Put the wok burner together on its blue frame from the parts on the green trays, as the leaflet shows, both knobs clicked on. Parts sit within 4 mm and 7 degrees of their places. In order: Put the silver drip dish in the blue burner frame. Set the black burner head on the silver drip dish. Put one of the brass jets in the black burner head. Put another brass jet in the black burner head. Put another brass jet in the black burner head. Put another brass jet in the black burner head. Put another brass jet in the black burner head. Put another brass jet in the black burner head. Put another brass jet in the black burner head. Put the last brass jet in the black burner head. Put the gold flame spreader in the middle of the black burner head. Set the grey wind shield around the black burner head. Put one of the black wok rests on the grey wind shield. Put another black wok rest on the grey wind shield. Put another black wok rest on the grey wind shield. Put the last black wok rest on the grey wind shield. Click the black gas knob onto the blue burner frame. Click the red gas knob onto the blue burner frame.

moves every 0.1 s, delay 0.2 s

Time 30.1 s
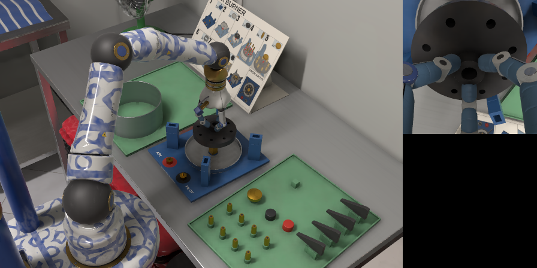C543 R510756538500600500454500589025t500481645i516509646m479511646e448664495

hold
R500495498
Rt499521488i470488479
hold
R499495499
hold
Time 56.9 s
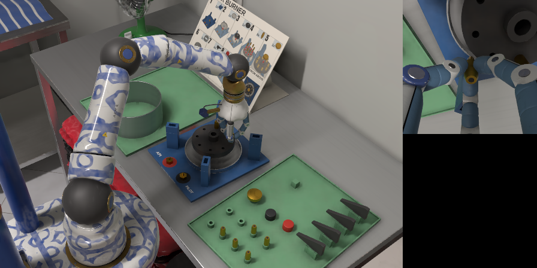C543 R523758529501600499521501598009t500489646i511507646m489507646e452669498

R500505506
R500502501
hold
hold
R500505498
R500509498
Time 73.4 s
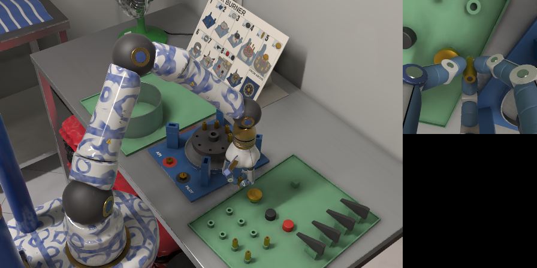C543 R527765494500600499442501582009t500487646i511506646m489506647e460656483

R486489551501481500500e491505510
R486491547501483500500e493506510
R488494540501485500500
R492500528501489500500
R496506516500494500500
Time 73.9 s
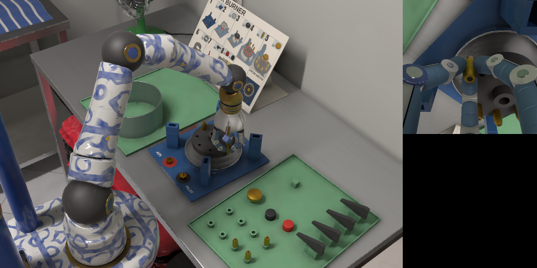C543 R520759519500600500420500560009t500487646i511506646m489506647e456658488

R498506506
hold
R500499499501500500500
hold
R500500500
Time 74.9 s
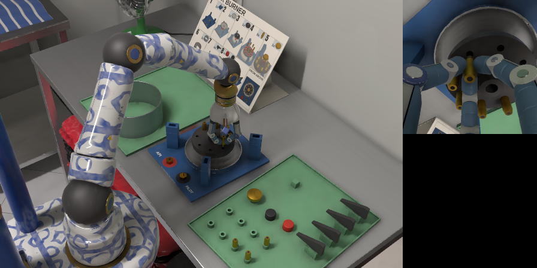C543 R517762527500600500414500551009t500487646i511506646m489506647e456661491

R500508500
R500505500
hold
hold
Rt500512494i485491491m515492491
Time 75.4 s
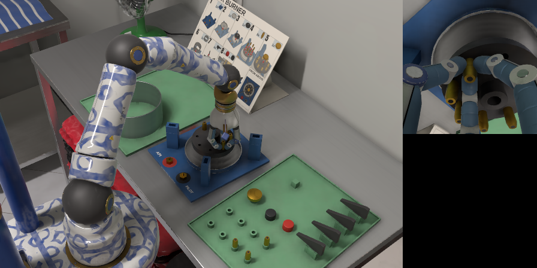C543 R517767527500600500414500551009t500487646i511506646m489506647e457663492

Rt500504498i495497497m505497497
Rt500499500i501500500m499500500
Rt500499500i501501500m499501500
Rt500498500i501501500m499501500
Rt500498500i502501500m498501500
Rt500494500i504502500m495503500
Rt500495500i504502500
R500499500t500497500
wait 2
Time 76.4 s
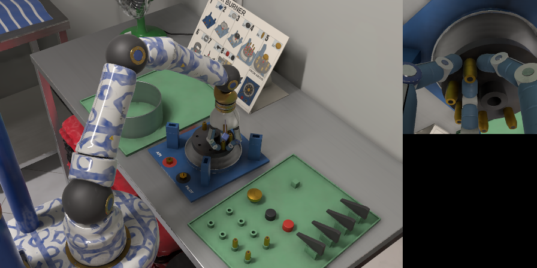C543 R517767527500600500414500551021t500481647i516509647m484509647e457663492

hold
R500492500
R500483499t500498500i502501500m498501500
R500478495500502500500t500497500i503502500m497502500e493491493
R501479488500505500500
R502484475500511500500
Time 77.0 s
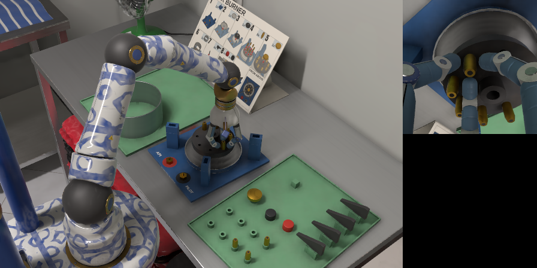C543 R517763527500600500414500551024t500480647i517510647m482510647e456661490

R503490461500517500500
R504495452500521500500
R504499448499523501500e498487485
R504504447499523501500e500491489
R504509448499523500500e503494490
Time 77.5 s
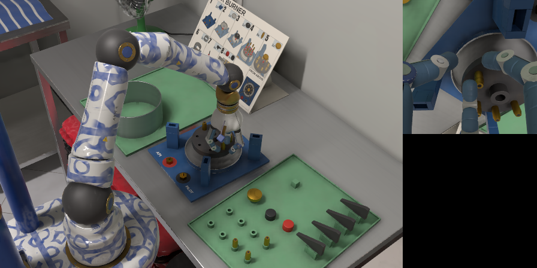C543 R519756508501600501432500573030t500477647i520512647m480512647e454652481

R504512447499523500500e506496491
R505514447499523500500
R505515448499523500500
R505514449499523500500
R504514449499522500500e516503495
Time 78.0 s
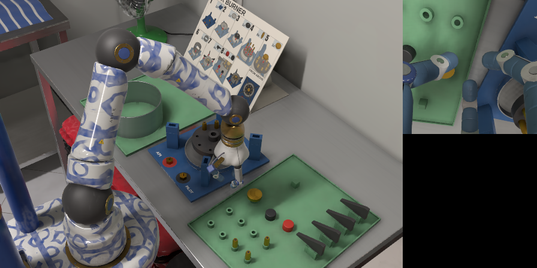C543 R520761483500600501464499593031t500477647i520512647m480512647e456649476

R503514449499522500500e518504496
R503513454499520500500e519505496
R503511461500517500500e519505495
R503508472500512500500
R502505482499508500500
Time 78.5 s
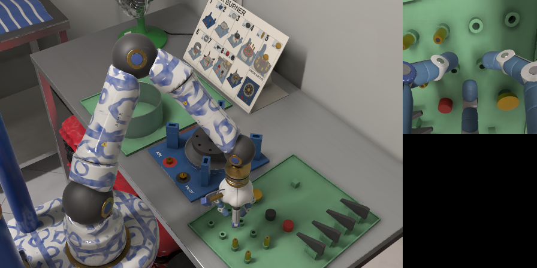C543 R522770454500600500507500600031t500477647i520512647m480512647e468651472

R500502492
hold
hold
hold
R500505499
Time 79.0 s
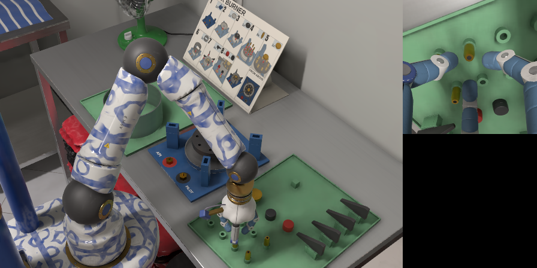C543 R523771448500600500517500599031t500477647i520512647m480512647e470652471

R500512499
R500517499
R500519500t500503500i497498500m503498500
R500517500t500505500i495497500m505497500
R500512500t500505500
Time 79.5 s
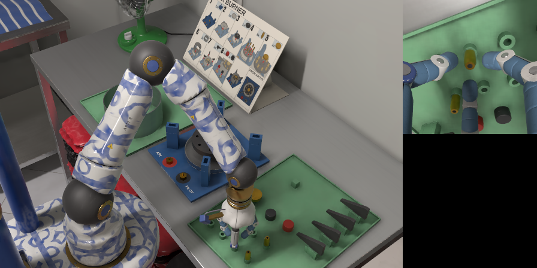C543 R523778447500600500517500599030t500478647i520512647m480512647e475655472

R500506500t500505500i495497500m505497500
Rt500505500i495497500m505497500
Rt500505500i495497500m505497500
Rt500505500i495497500m506497500
Rt500501500m504498499
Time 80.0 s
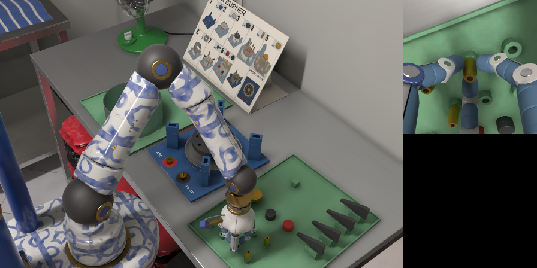C543 R523781447500600500517500599014t500485647i513507647m487508647e477656472

Rt500506497i491495495m509495495
R500499500t500512493i484491489m516491489
R500494500t500517490i479488485m521488485
R500488500t500516491
R499481503e485492501
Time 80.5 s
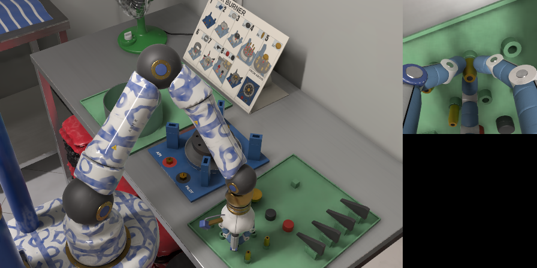C543 R523781447500600500517500599010t500487646i511506647m489506647e477656472

R498475509e478490503
R494475523e472489506
R490477535e468490508
R488479543e466492509
R487480546e467494509
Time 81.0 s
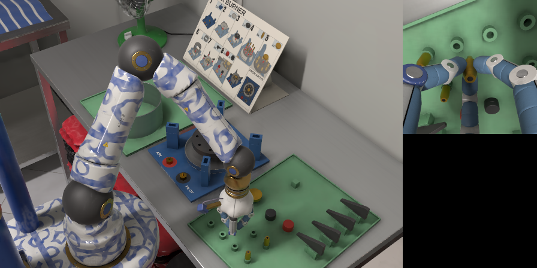C543 R521770454501600500517500599009t500488646i511506647m489506647e467652473

R487480546e469496507
R487480546e471497506
R486480546e473499506
R487481547
R487483547
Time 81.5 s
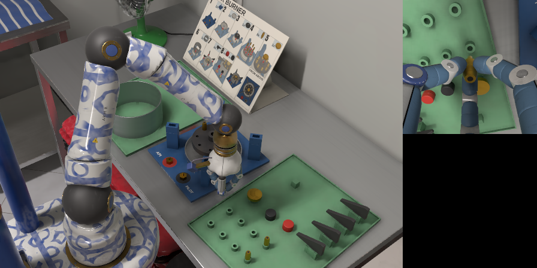C543 R514758481501600500517500599009t500488646i511506647m489506647e447648478

R487485548
R486490549e484508513
R486495550e486512517
R486501550e490514518
R486505549e493516519
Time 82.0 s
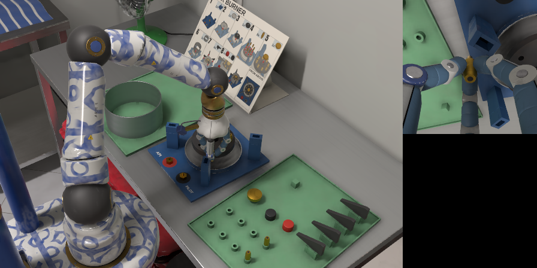C543 R507751504501600499517501599009t500488646i511506647m489506646e439650482

R486509549e494518521
R487512548e495520521
R488513543
R490514536
R494513523
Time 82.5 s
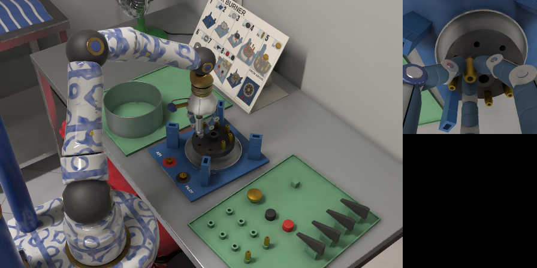C543 R499756533500600499517501599009t500488646i511506647m489506646e434662495

R498512512
R499507504
hold
R500500500
hold
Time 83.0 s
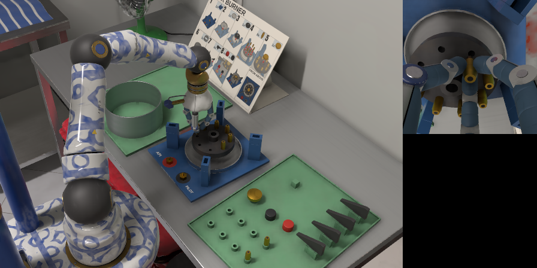C543 R497761540500600500517500599009t500488646i511506647m489506646e435666499

hold
R500504500
R500508501
R500510502
R500509501
R500509499i480488486m519489487
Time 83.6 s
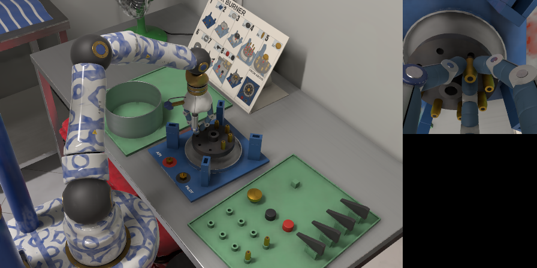C543 R497762540500600500517500599009t500488646i511506647m489506646e435667499

R500508499
R500504500
hold
hold
Rt500508496i489494494m510494494
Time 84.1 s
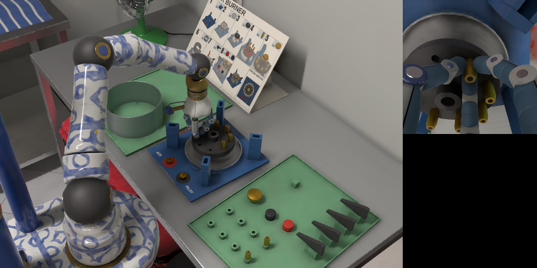C543 R497767540500600500517500599009t500488646i511506647m489506646e436669500

Rt500499500i499500500m501500500
Ri501500500m499500500
Rt500499500i501501500m499501500
Rt500498499i502501499m499501499
Ri502501499m498501499
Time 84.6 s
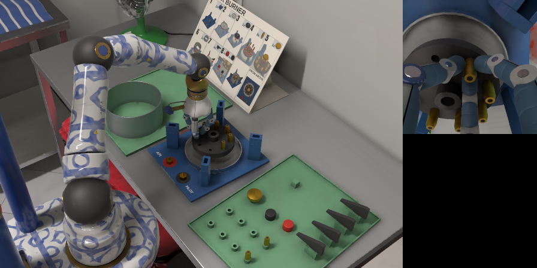C543 R497767540500600500517500599013t500485646i513507647m487507647e436669500

Rt500494500i505503500m495503500
Rt500496501
Ri503502500
Rm499501500
hold
hold
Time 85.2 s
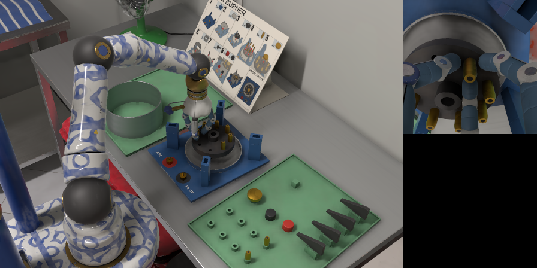C543 R497767540500600500517500599024t500480647i517510647m483510647e436669500

R500492500e496499499
R500483499t500497500i502501500m498501500
R502479496i503501500m497501500
R505480490500499500500t500497500
R512484478500497500500
R519490466500495500500
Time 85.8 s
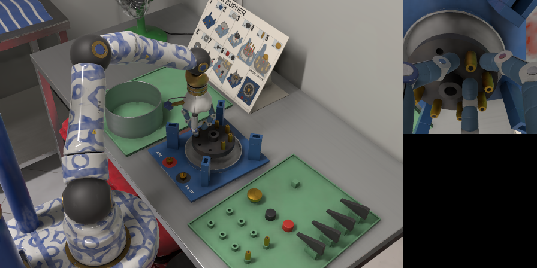C543 R498761540500600500517500599027t500478647i519511646m482511647e435667499

R523495458500494500500e512486487
R524497454499494500500e513488488
R524498453499494500500e516488487
R525499452499494500500e518489486
R526502452499494500500e520491487
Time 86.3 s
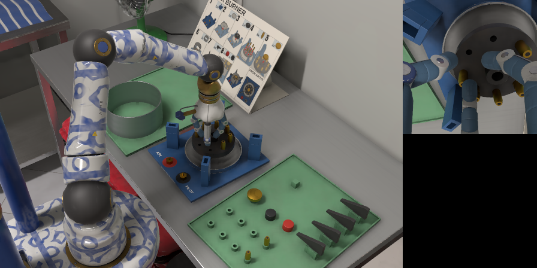C543 R508756519500600501507499600030t500477647i520511646m480511647e442657490

R525504453500494500500e521493488
R524507453500494500500e523496490
R524510454499494500500e524499491
R524512455499494499500e527501491
R524513454500494499500e528502491
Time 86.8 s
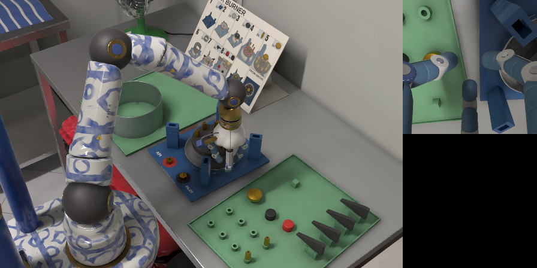C543 R521758494500600501495499600030t500477647i520511646m480511647e454654483

R524513454500494500500
R524513454499494500500
R524513455499494500500
R523513455500494499500e532508487
R522512458500495499500e529509488
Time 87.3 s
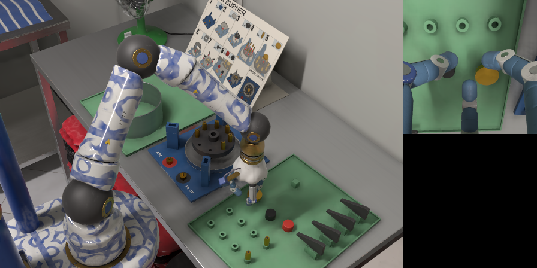C543 R534766469500600500484500599030t500477647i520511646m480511647e471656477

R519511464500496499500e526509488
R514508474500497500500
R509504483500498500500
R504502491
hold
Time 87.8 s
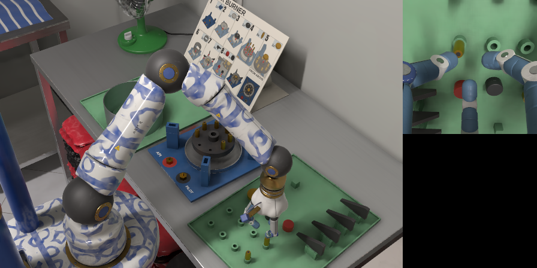C543 R544771450499600501476499597030t500477647i520511646m480511647e483660471

hold
R500499501
hold
hold
R500506500
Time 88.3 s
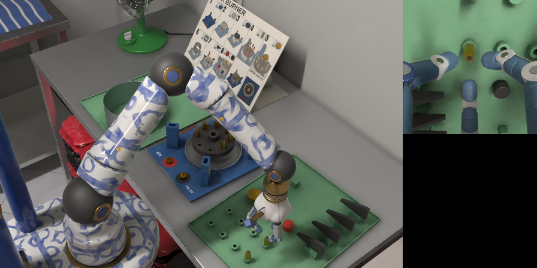C543 R545771449500600501476499597030t500477647i520511646m480511647e484660471

R499512500
R500517500
R500518499t500503500i498499500m503499500
R499516499t500505500i496498500m505498500
R500512500t500505500
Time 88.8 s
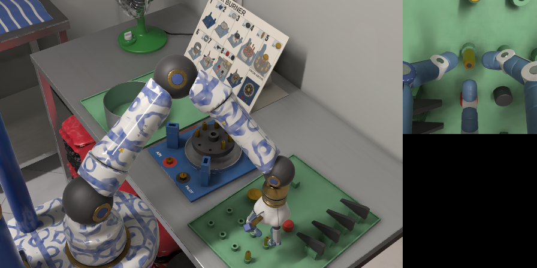C543 R544778449500600500476499597030t500477647i520511646m480511647e487663471

R500506500t500505500i496498500m505497500
R500502499t500505500i496498500m505497500
Rt500505500i496498500m505497500
Rt500505500i496498500m505497500
Ri496498500m503498500
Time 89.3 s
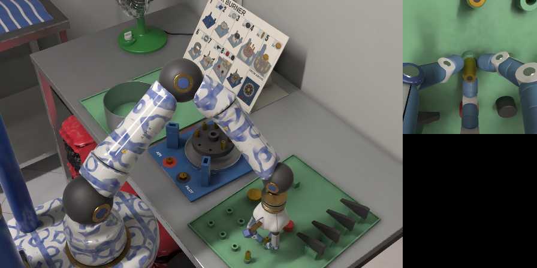C543 R544781449500600501476499597016t500485647i515508647m487508647e488665471

Rt500500499i496498500m500499499
R500499500t500505497i495497497m507496496
R500494500t500511494i488493492m515491491
R500488501t500514494i486492491m517490490e493496503
R498481503
R496477509500499500500t500512494
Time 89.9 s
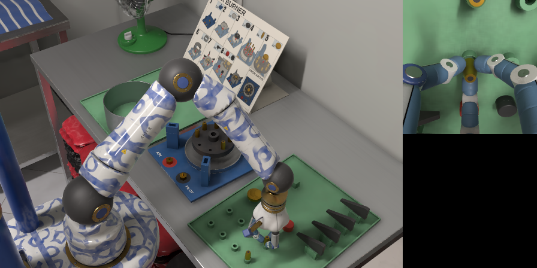C543 R545780449500600501476499597011t500487646i512507646m489507647e488664471

R490479520
R484483532m515490491
R480486541e471491515
R478487544e469493516
R478487545e470493514
